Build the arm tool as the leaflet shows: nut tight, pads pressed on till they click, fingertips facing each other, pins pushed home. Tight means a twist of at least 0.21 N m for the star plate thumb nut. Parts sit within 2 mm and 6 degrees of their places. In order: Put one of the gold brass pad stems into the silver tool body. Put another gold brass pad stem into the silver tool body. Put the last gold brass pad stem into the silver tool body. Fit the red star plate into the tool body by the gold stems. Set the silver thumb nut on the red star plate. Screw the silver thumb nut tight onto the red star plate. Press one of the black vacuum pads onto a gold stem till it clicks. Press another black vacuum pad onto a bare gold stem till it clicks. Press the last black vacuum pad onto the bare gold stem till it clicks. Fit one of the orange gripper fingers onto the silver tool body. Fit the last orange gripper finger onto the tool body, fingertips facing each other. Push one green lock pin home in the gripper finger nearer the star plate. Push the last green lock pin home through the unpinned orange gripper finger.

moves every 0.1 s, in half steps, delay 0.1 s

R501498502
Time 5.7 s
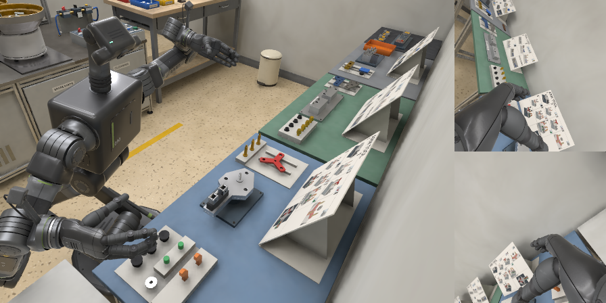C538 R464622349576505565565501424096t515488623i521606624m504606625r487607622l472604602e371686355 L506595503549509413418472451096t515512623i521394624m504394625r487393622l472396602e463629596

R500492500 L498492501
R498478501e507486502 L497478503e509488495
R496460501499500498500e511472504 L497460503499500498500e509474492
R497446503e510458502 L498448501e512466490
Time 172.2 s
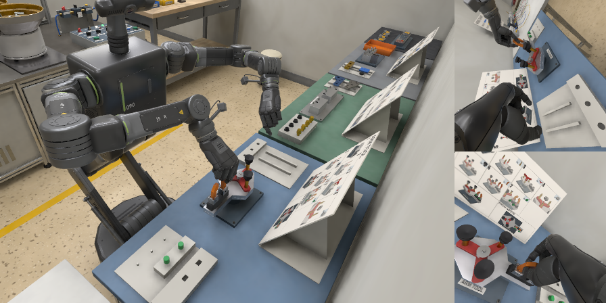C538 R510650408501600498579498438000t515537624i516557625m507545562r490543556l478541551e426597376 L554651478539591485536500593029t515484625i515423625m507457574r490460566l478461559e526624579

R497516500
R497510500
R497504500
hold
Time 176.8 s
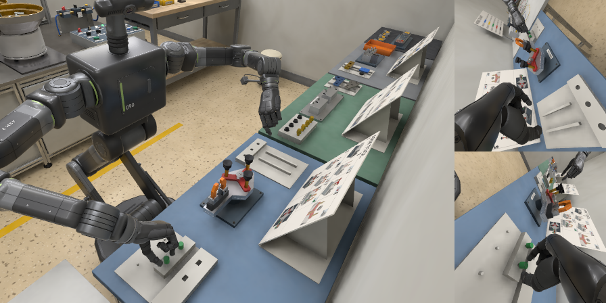C538 R474676359534589471566500575012t516528625i516566626m506543574r490540566l478539559e370617368 L554651478539591485536500593029t515484625i515423625m507457574r490460566l478461559e526624579

Rt499505500i500494500
R500500503t499505500i500494500
Rt500505500i501494500
Rt501503499i501496499
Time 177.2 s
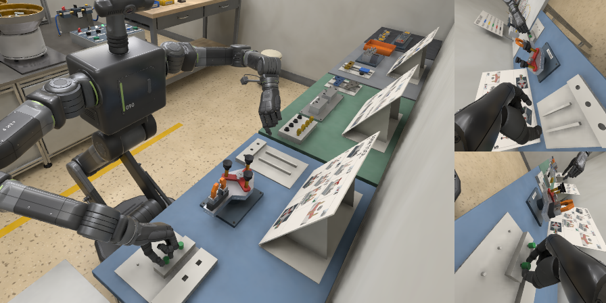C538 R474677359534589471566499575004t515533625i515561626m506543574r490540566l478539559e370618368 L554651478539591485536500593029t515484625i515423625m507457574r490460566l478461559e526624579

Rt501507497i501492497m500500498r500500498l501500499
Rt501511496i501488495m500500497r500500497l501500497
Rt501512496m500500497
Rt501513496i502489496m500500497r500500497l501500497
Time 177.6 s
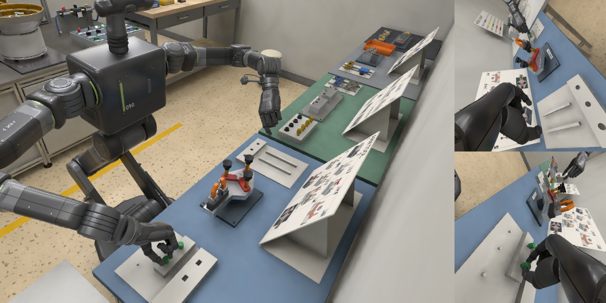C538 R474677359534589471566499575003t515533624i516559625m506544572r490540564l479539557e370618368 L554651478539591485536500593029t515484625i515423625m507457574r490460566l478461559e526624579

R498496501t501515496i502487496m500500497r500500497
R498490501t502518494i503483494m500500497l500500498e500492500
R498482501t502519494i503482493m500500497r500500497l500500498e500490500
R498470501i504481493m500500497l500500498e496490501
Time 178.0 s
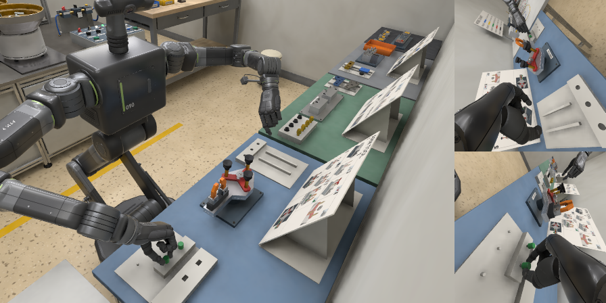C538 R474676359534589471566500575002t515534624i516559626m506544569r490540561l479540555e370617368 L554651478539591485536500593029t515484625i515423625m507457574r490460566l478461559e526624579

R500460503497500500500m500500497r500501497l500501498e496488501
R501452507490496498500t503518493m500500497l500501498
R503450516482490494500i500481492m500500497
R507452531473484489500t505518494m500501498r500501499l500501499
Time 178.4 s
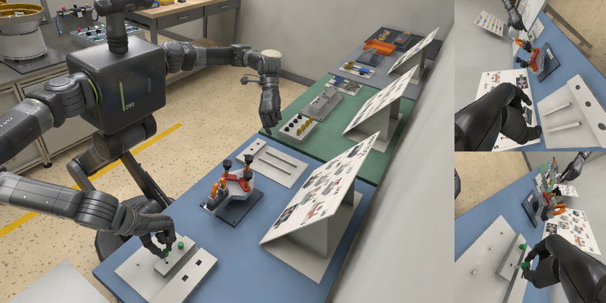C538 R474668360536587467564502577002t514535624i520559626m506544565r490541558l478540552e369615368 L554651478539591485536500593029t515484625i515423625m507457574r490460566l478461559e526623579

R511460545465480485500
R512474557458476483500
R516486564454474481500t504519493i503482493r499501499
R517498569454474481500
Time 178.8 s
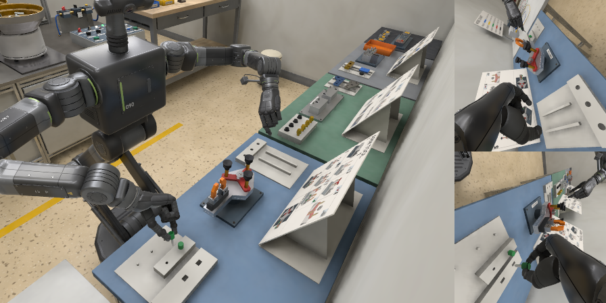C538 R477661369551572452553517583003t515534624i516558625m506545563r490541557l478541551e366613369 L554651478539591485536500593029t515484625i515423625m507457574r490460566l478461559e526623579

R517502571455474482500
R515504570455474482500
R517504569454472481500
R517504569454472481500e522514492
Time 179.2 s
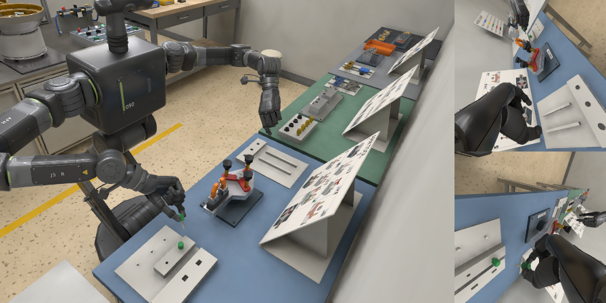C538 R481661383569546444541539582003t516534624i516559625m506545563r490542556l478541551e367615369 L554651478539591485536500593029t515484625i515423625m507457574r490460566l478461559e526623579

R518504567454474481500
R520502566455474480500
R520502566455474480500
R519504565454474481500
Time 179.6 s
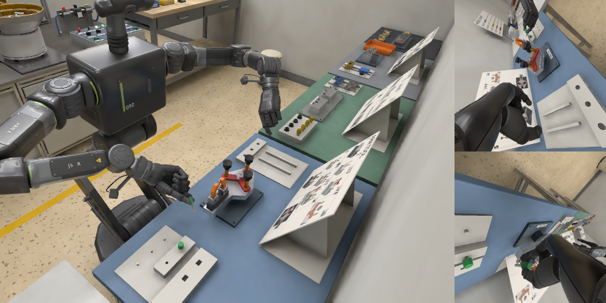C538 R486661397584517448533560573003t516534624i516559625m506545563r490542556l478541551e373619367 L554651478539591485536500593029t515484625i515423625m507457574r490460566l478461559e526624579

R519504562454474481500
R525506560454474481500
R530510553457474481500
R534514539461478483500
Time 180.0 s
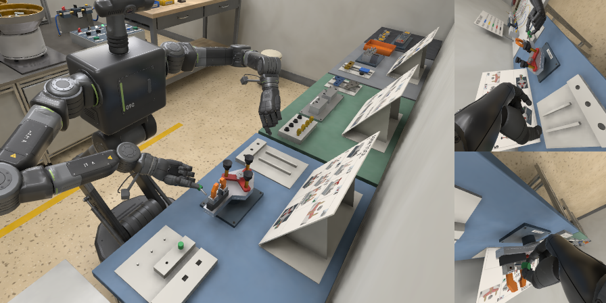C538 R491661411593491464530577557003t516534624i516559626m506545563r490542556l478541551e382627367 L554651478539591485536500593029t515484625i515423625m507457574r490460566l478461559e526624579

R533514525467482485500
R526508513478488492500t501519494r500501499
R515504503489494496500e521496501
Re510494500
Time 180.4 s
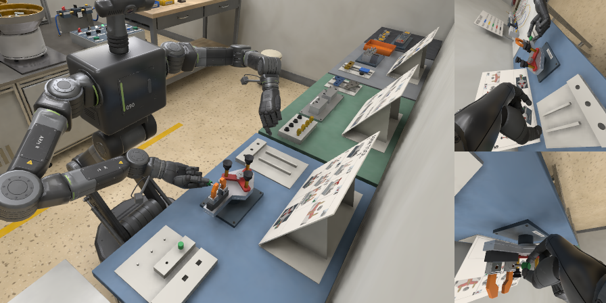C538 R498663416595476478531585543003t516534624i516559625m506545563r490542556l478541551e390633368 L554651478539591485536500593029t515484625i515423625m507457574r490460566l478461559e526624579

R502498499
hold
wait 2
R500496500
R502496499
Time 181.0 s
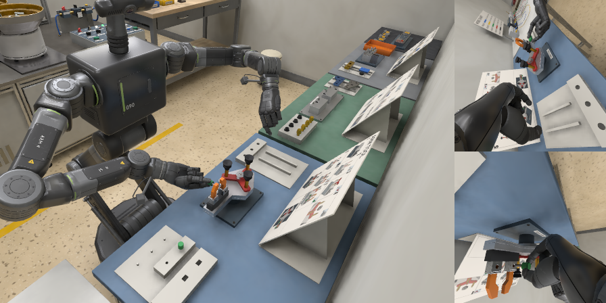C538 R499663416595476478531585543003t515534625i516559626m506545563r490543556l478541551e392632368 L554651478539591485536500593029t515484625i515423625m507457574r490460566l478461559e526624579

R503498497
R503498495
R503498495
R503498495
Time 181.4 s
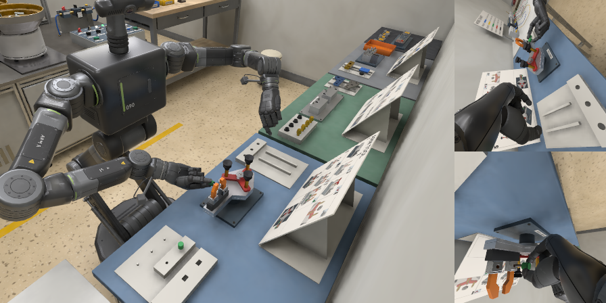C538 R500663416595476478531585543003t515534625i516559626m506545563r490543556l478541551e392632368 L554651478539591485536500593029t515484625i515423625m507457574r490460566l478461559e526624579

R506500495
hold
hold
hold
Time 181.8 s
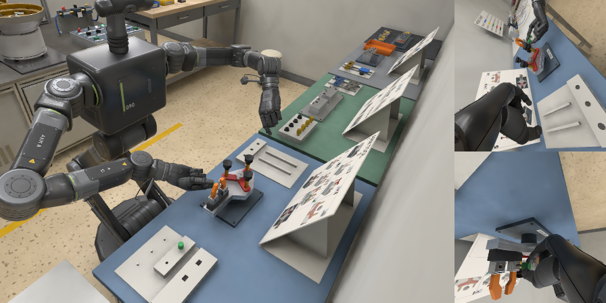C538 R501663415595476478532585543003t515534625i516559625m506545563r490543556l478541551e393632368 L554651478539591485536500593029t515484625i515423625m507457574r490460566l478461559e526624579

R502498496
R507498492
R514498489
R517498486
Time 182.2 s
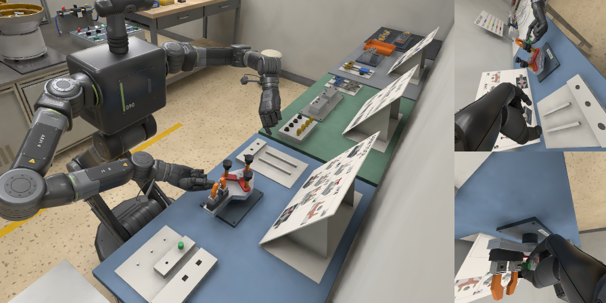C538 R502663414595476478531585543003t515534625i516559626m506545563r490543556l478541551e393632368 L554651478539591485536500593029t515484625i515423625m507457574r490460566l478461559e526624579

R516498487
R511498491
R505498496
hold
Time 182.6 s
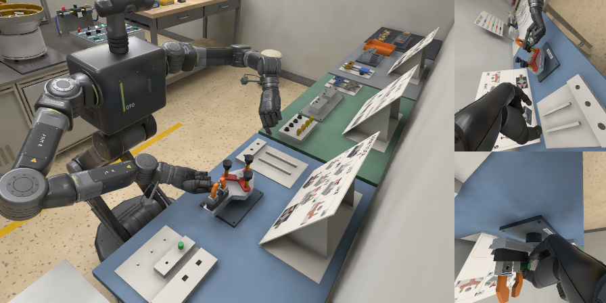C538 R505663412595476478531585543003t515534625i516558625m506545563r490543556l478541551e394631367 L554651478539591485536500593029t515484625i515423625m507457574r490460566l478461559e526624579

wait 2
Rt502510497i502491497
Rt500501500i500500501
Rt500499500i500501500
Rt500499500i500502500
Rt500498499
Rt500498500i499503500
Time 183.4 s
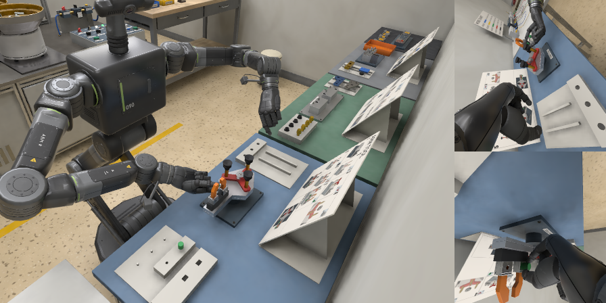C538 R505663412595476478531585543006t514531625i516560626m506545563r490543556l478541551e394631368 L554651478539591485536500593029t515484625i515423625m507457574r490460566l478461559e526624579

Rt501494500i499509500m500498503r500499504l500499502
Ri499510500m500498504l501498505
Rt500497500i499510500m500499508r500498507l500499504
hold
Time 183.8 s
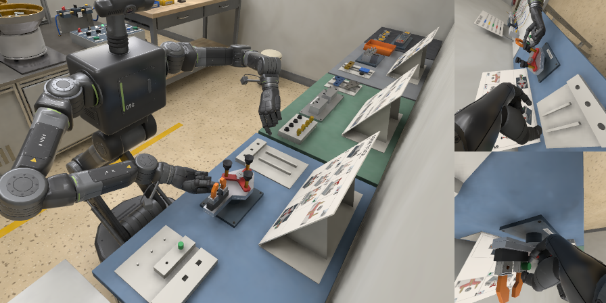C538 R505663412595476478531585543013t515526625i515566625m506543566r490542559l478540553e394631367 L554651478539591485536500593029t515484625i515423625m507457574r490460566l478461559e526624579

R497498500t500501500r500501503l500500502
R491498505m500500502r500500502
R479496506i500499500m500500502r500500502
R466492502503502500500i500496500m500500502l501500502
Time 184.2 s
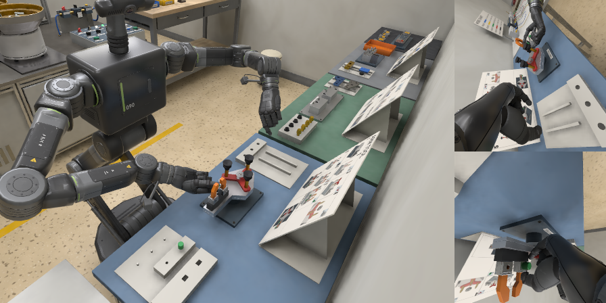C538 R505663412595476478531585543016t515526625i514572625m506543572r490541564l478540557e394631367 L554651478539591485536500593029t515484625i515423625m507457574r490460566l478461559e526624579

R457488488511506504500r500500502
R457486476522512508500m500501501
R464486462534520514500l500500501
R474488455543526519500i500499500l500499501
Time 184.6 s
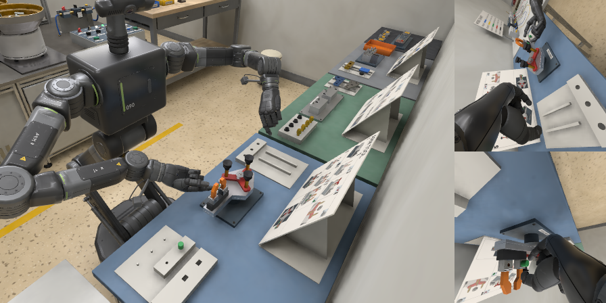C538 R497661409594481472531582548014t515526625i515568625m507543574r490541566l479540559e386629367 L554651478539591485536500593029t515484625i515423625m507457574r490460566l478461559e526624579

R478490451550528521500
R481490451553530521500
R481490448553530521500
R483492447553530521500
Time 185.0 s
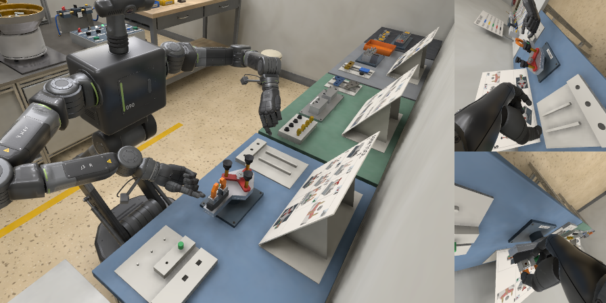C538 R492661399587508452532566568014t515526625i515568625m507544574r490541566l478539560e379622367 L554651478539591485536500593029t515484625i515423625m507457574r490460566l478461559e526624579

R483496447553530521500
R483502447552530523500
R483506447552528523500
R483508447553530521500
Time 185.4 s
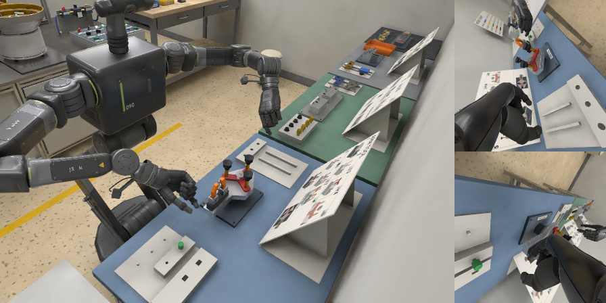C538 R488661387572540444539543581014t515526625i515568625m507544574r490541566l478539560e375615367 L554651478539591485536500593029t515484625i515423625m507457574r490460566l478461559e526624579

R486508447552530520500e494484502
R486510447553530521500e503488500
R488516453550528521500e509494498
R490526462549526519500
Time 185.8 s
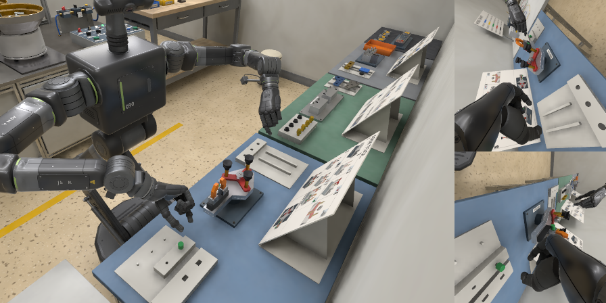C538 R484664376552570452553518583014t515526625i515568625m507544574r490541566l478539560e373612367 L554650478539591485536500593029t515484625i515423625m507457574r490460566l478461559e526623579

R495522471542524517500
R496520483531518513500
R498514494516510507500
R497506500507504502500
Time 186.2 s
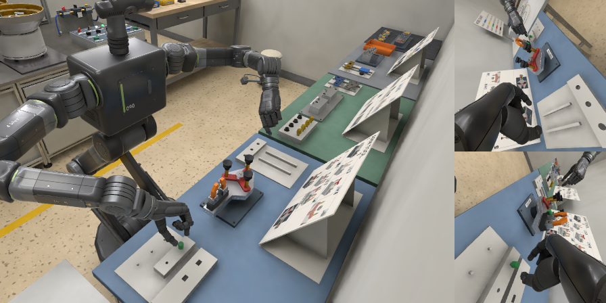C538 R482670370535588468565501576014t515526625i515568625m507544574r490541566l478539560e376613367 L554651478539591485536500593029t515484625i515423625m507457574r490460566l478461559e526624578

hold
hold
hold
R498506501
R498514501
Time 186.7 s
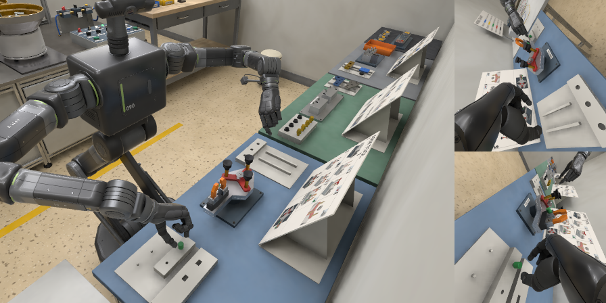C538 R482671370534589471566500575014t515526625i515568625m507544574r490541566l478539560e376614367 L554651478539591485536500593029t515484625i515423625m507457574r490460566l478461559e526624578

R498522501
R498524501t500504500i500497500
R498518501t500506500i500495500
R498512501t500506500i500495500
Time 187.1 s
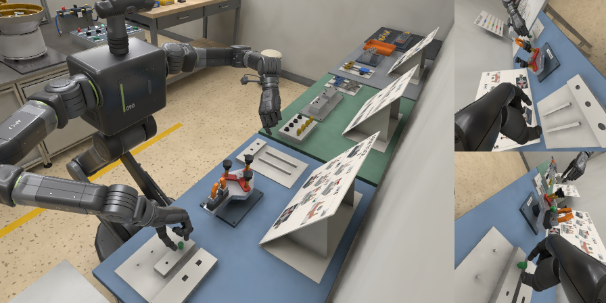C538 R482675370534589471566500575013t515527625i515567625m507544574r490541566l478539560e376615367 L554651478539591485536500593029t515484625i515423625m507457574r490460566l478461559e526624578

Rt500506500i501495500
Rt500505500i501495500
Rt500506500
Rt500504498i500496498r500500499
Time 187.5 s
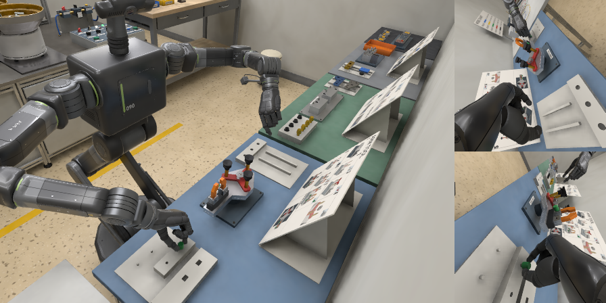C538 R482677370534589471566500575004t515534625i516562626m507544574r490541566l478539560e377616367 L554651478539591485536500593029t515484625i515423625m507457574r490460566l478461559e526624578

Rt501508497i501492497m500500498r500500497l501501498
Rt502512496i502488496m500500497
Rm500500497r500500497l501501497
Rm500500497r500500497
